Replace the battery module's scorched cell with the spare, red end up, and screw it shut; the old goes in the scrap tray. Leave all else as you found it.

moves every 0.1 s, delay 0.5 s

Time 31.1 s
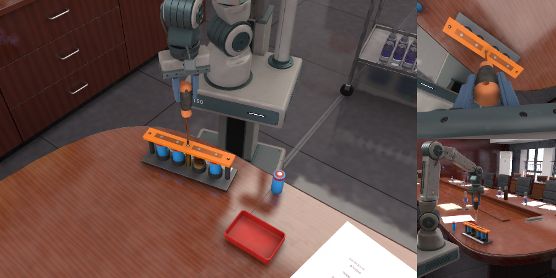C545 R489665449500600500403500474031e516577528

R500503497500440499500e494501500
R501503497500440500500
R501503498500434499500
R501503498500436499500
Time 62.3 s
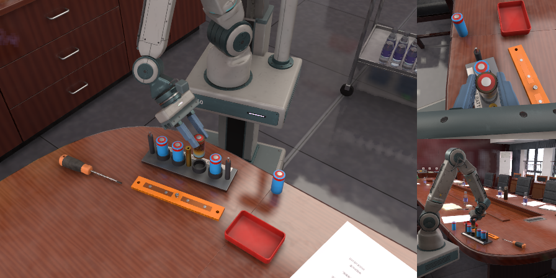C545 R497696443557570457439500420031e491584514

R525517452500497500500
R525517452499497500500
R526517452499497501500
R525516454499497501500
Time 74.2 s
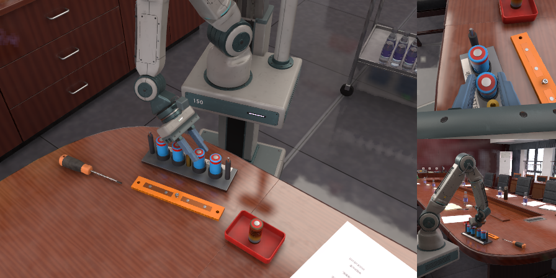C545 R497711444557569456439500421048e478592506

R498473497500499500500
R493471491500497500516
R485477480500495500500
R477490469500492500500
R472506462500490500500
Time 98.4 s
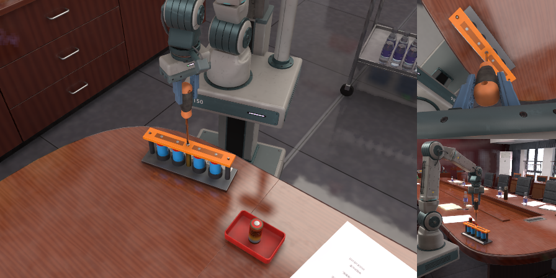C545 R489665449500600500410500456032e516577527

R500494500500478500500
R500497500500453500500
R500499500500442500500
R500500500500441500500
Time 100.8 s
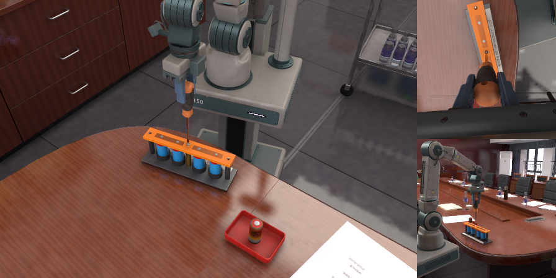C545 R489663449500600500546500589032e516577528

R500504500
R500507500500504500500
R500506500500524500500
R500503500500547500500
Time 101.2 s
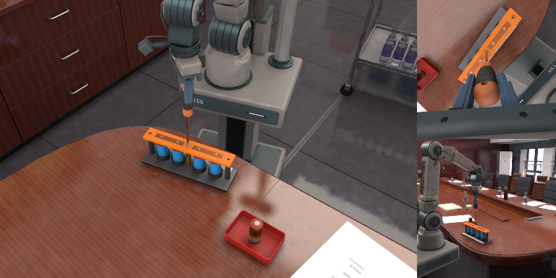C545 R489663449500600500461500592032e516577528

R500502500500557500500
R500502500500559500500
R500502500500560500500
R500502500500560500500
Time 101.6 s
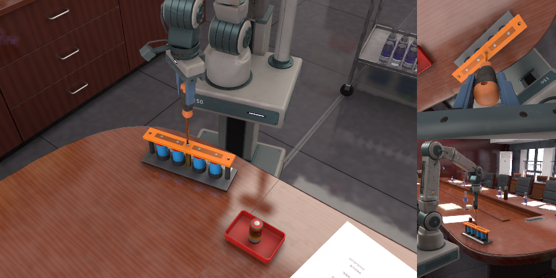C545 R489665449500600500453500588032e516577528

R500502500500560500500
R501502499499560500500
R501502499499559500500
R500502499499559500500
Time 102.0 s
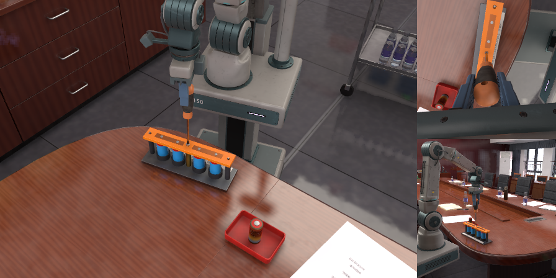C545 R489665449500600500528500596032e516577527

R500502499499560500500
R500502499499560500500
R500502499499560500500
R500502500499560500500
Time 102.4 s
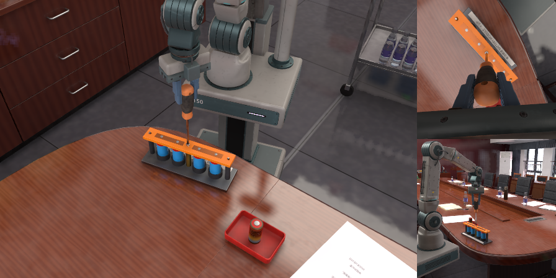C545 R489665449500600500592500538032e516577527

R500502500499560500500
R499502500499560500500
R499502500499559500500
R500502500499559500500
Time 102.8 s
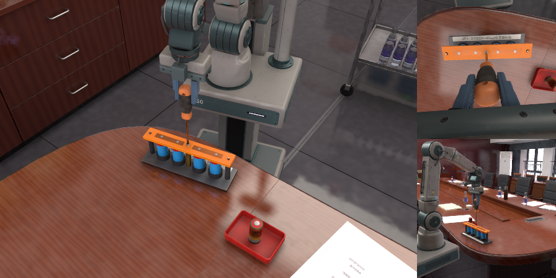C545 R489665449500600500588501453032e516577527

R500502500499560501500
R500502500499560501500
R499502500499560500500
R499502500499556500500
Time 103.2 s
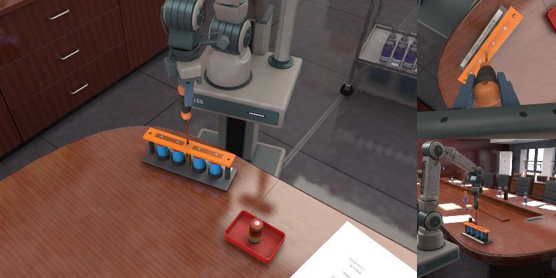C545 R489665449500600500518500402032e516577527

R500502500500535501500
R500502500500513501500
hold
hold
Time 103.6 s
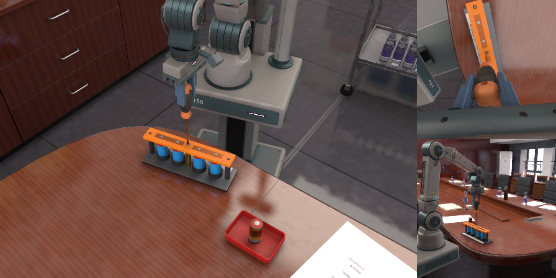C545 R489665449500600500436500423032e516577527

R500498500500502500500
R500494500500499500500
R500494500500478500500
R500497500500454500500
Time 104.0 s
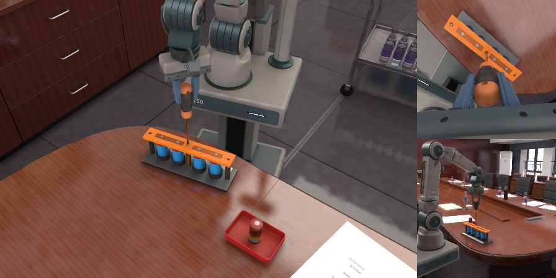C545 R489665449500600500406500467032e516577527

R500500499500443500500
R500500500501441500500
R500500500501441500500
R500499499501441500500
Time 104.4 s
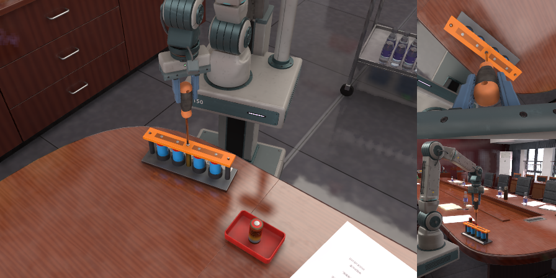C545 R489664449500600500406500467032e516577527

R500499500500440500500
R501500500500440499500
R500500500501441500500
R500500500501441500500
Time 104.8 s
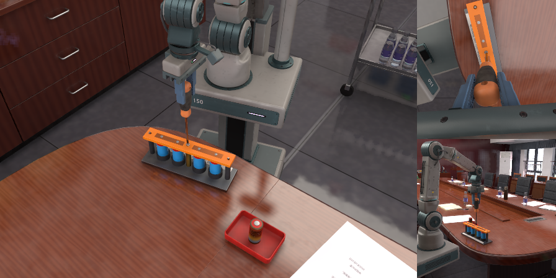C545 R489664449500600500455500411032e516577528

R501500500501440500500
R500500501501440500500
R500500501500441500500
R500500501500441500500
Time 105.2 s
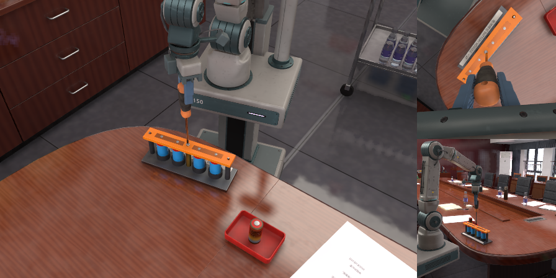C545 R489664449500600499542499409032e516577528

R500499500501440500500
R500499500501440500500
R499500500501441500500
R499500501500441500500
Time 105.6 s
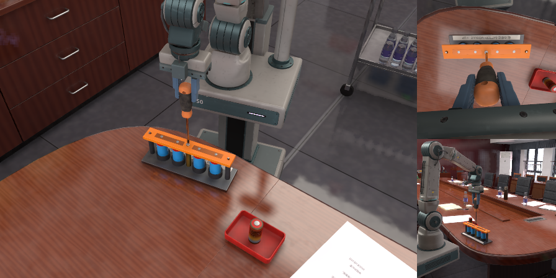C545 R489664449500600500597500476032e516577528

R499500500500440499500
R500499501501440500500
R500499500501441500500
R500500500500445500500
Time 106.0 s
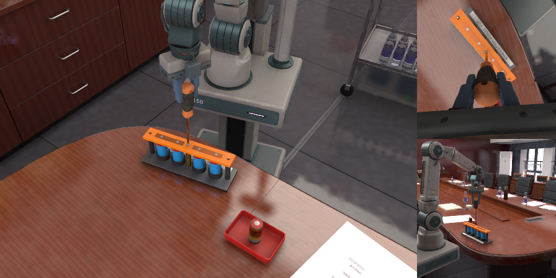C545 R489664449500600500579500561032e516577528

R499500500500465500500
R500500501500487500500
R500504500
R500507500500504500500
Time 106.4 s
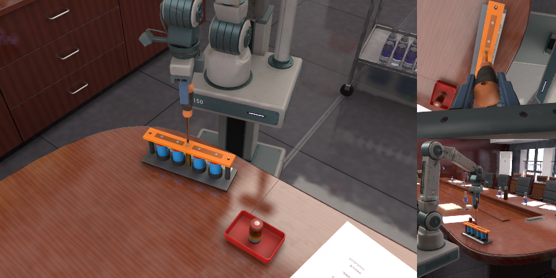C545 R489664449500600500503500600032e516577528

R500506500500525500500
R500503501500547500500
R500502500500557500500
R500502500500559500500
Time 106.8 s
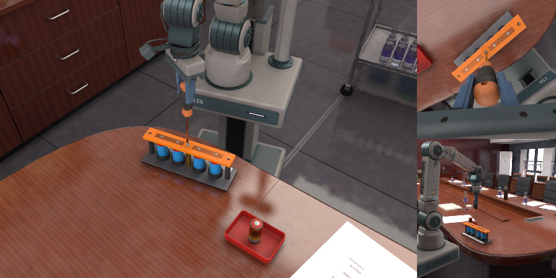C545 R489664449500600500451500587032e516577528

R501502500500560500500
R501502500500560500500
R500502500499560500500
R500502500499560500500
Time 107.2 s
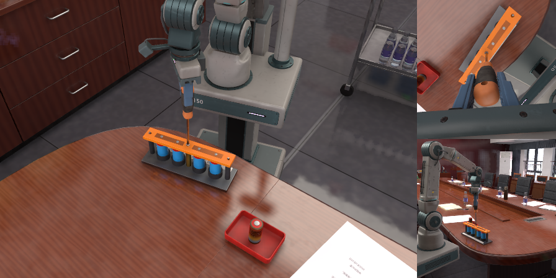C545 R489665449500600500485500599032e516577527

R500502499499560500500
R500502499499560500500
R500502499499560500500
R500503499499560500500
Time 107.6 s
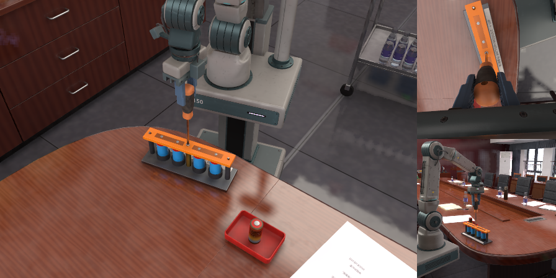C545 R489665449500600500567500575032e516577527

R500503499499560500500
R499503499499559500500
R499503500499559500500
R499503500499560500500
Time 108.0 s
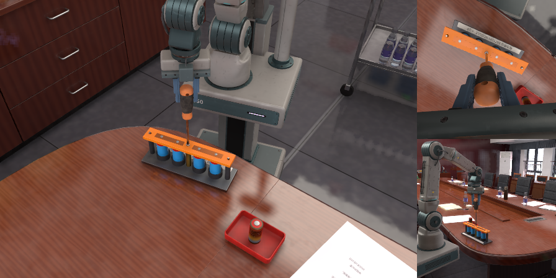C545 R489665449500600500600500495032e516577527

R500503500499560500500
R500503500499560501500
R500503500499560501500
R499503500499560500500
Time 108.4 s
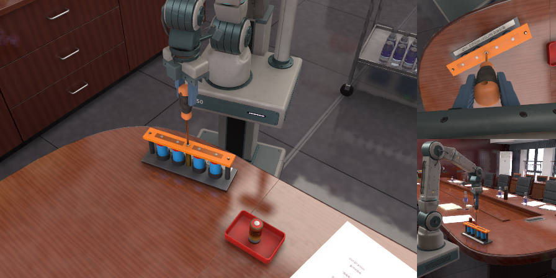C545 R489665449500600500559500420032e516577527

R499503500499560500500
R499503500500556500500
R500503500500535500500
R500503501500513500500
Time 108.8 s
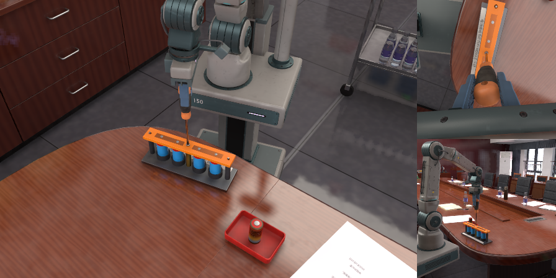C545 R489665449500600500475500403032e516577527

hold
hold
R500498500500502500500
R500494499501500500500
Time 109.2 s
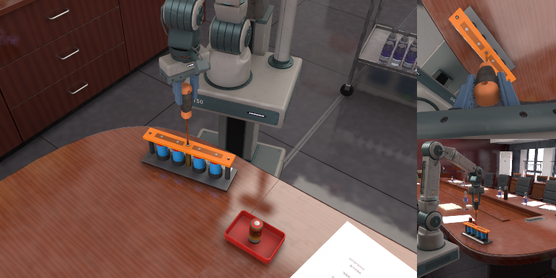C545 R489665449500600500410500456032e516577527

R500494499501478500500
R500498500500454500500
R500500500500443500500
R500499500501441500500
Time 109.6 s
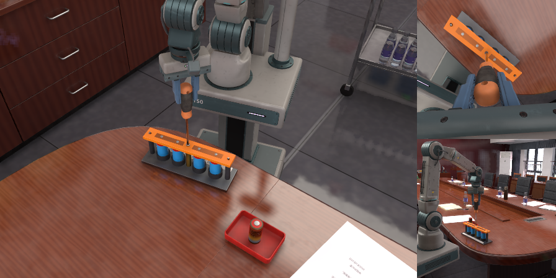C545 R489665449500600500406500467032e516577527

R500499499501441500500
R500500500501441499500
R500500500500440499500
R500500500500440500500
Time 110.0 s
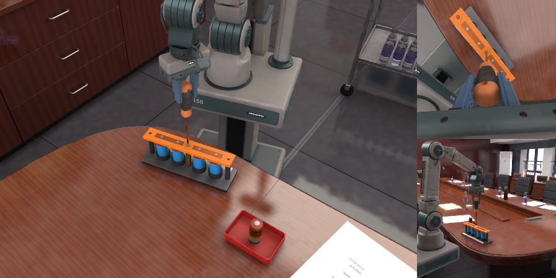C545 R489664449500600500421500438032e516577528

R500500501500441500500
R501500501501441500500
R500499500501441500500
R500499500501440500500
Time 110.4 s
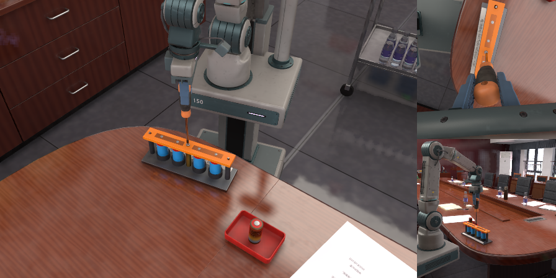C545 R489664449500600500498500400032e516577527

R500500501500440500500
R500500501500440500500
R499500501501441500500
R499500500501441500500
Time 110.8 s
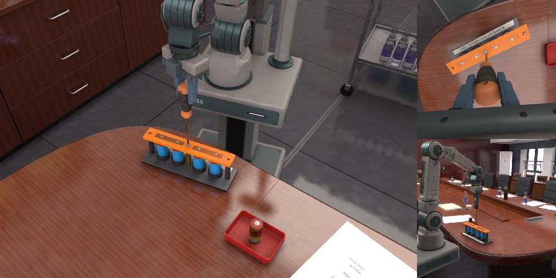C545 R489664449500600500577500436032e516577528

R499500500500440500500
R500499500500440500500
R500499501501441500500
R499500500501441500500
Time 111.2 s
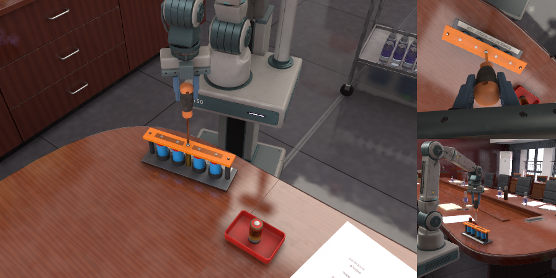C545 R489664449500600500598500520032e516577528

R499500500500440500500
R499500500500444500500
R500500500500465500500
hold
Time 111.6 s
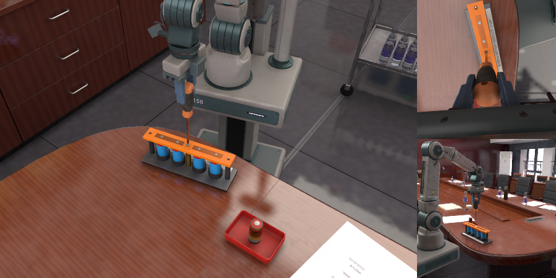C545 R489664449500600500545500589032e516577528

R500504500
R500507501500504500500
R500506500500524500500
R500503500500547500500
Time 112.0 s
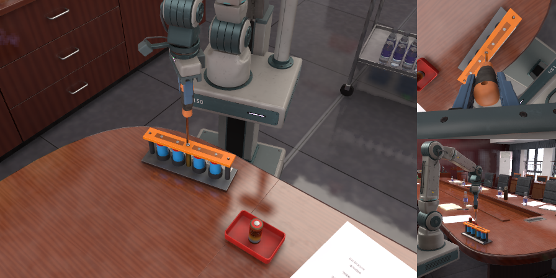C545 R489664449500600500461500592032e516577528

R500502500500557500500
R501502500500559500500
R501502500500560500500
R501502500499560500500
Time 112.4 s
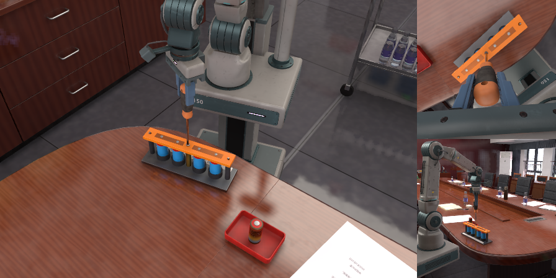C545 R489665449500600500453500588032e516577527

R500503500499560500500
R500503499499560500500
R500503499500560500500
R500503499499560500500
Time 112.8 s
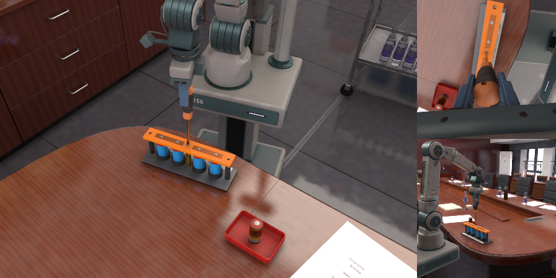C545 R489666449500600500528500596032e516577527

R500503499499560500500
R500503499499560500500
R500503499499560500500
R500503499499559500500
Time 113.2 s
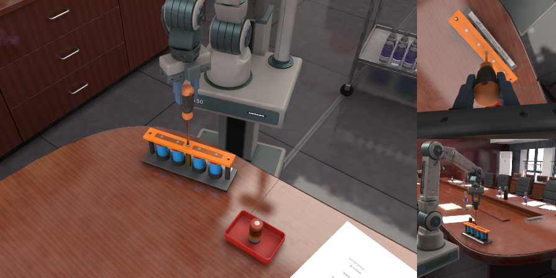C545 R489666449500600500592500539032e516577527

R500503499499559500500
R500503499499560500500
R500503500499560501500
R500503500499560501500
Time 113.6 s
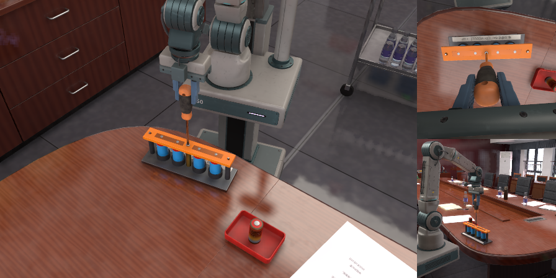C545 R489666449500600500588500452032e516577527

R499503500499560500500
R499503500499560500500
R499503500500560500500
R499503500500556500500
